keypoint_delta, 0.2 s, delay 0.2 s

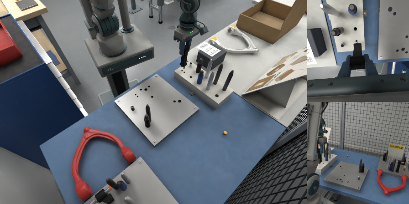R 124 523 664, 0 100 1, -76 0 -65, 28. Camera 711, -4 81 58, 100 4 0

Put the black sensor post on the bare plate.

R436478466479499481521499517
